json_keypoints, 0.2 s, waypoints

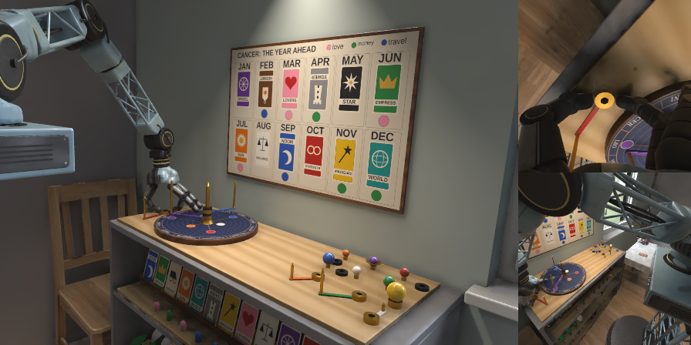R 754 324 897, 6 -8 -100, 55 -83 10, 35, tips 0 -30 157, 30 125 157, 0 28 160, -30 125 156. Camera -181 -782 1301, 80 58 -16, 59 -80 5
{"arm": {"points": [747.3, 333.4, 1016.7, 738.9, 346.3, 894.6, 768.9, 300.7, 900.0], "thumb": [0.0, -29.8, 156.9], "index": [30.3, 124.6, 156.9], "middle": [0.0, 28.4, 160.1], "ring": [-30.3, 124.9, 156.0]}}

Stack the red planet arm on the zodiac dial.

{"arm": {"points": [747.9, 333.1, 1014.4, 741.6, 342.6, 892.5, 768.0, 302.3, 897.6], "thumb": [0.0, -25.8, 157.9], "index": [30.3, 124.7, 156.8], "middle": [0.0, 23.4, 160.1], "ring": [-30.3, 124.5, 156.1]}}
